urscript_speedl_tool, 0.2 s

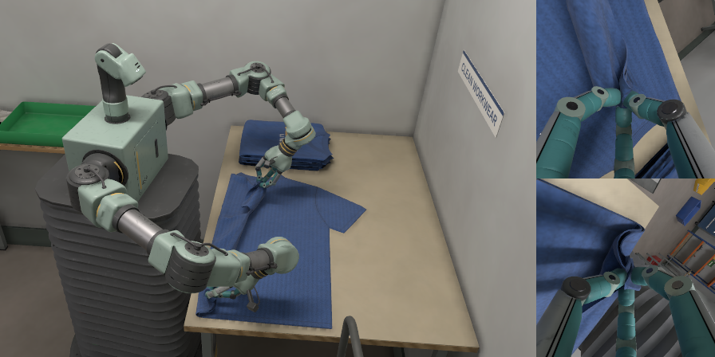R -110 1086 975, -75 66 5, -66 -75 4, 4, tips 0 -6 146, 9 7 147, -10 7 146. L 17 1050 1448, -51 86 3, -86 -51 6, 4, tips 0 4 147, 10 -8 147, -10 -8 147. Base. Camera 1936, 2 58 81, 100 -4 0

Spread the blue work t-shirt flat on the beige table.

speedl(in_tool([0.001, -0.019, 0.003, -0.24, -0.02, -0.02]), a=5) # right
rq_move(202) # right
set_thumb([0.000, 0.000, 0.000]) # right
set_index([0.000, 0.000, 0.000]) # right
set_middle([0.000, 0.000, 0.000]) # right
speedl(in_tool([0.002, -0.072, 0.048, -0.21, 0.03, 0.01]), a=5) # left
rq_move(197) # left
set_thumb([0.000, 0.000, 0.000]) # left
set_index([0.000, 0.000, 0.000]) # left
set_middle([0.000, 0.000, 0.000]) # left
set_base([0.000, 0.000, 0.00])
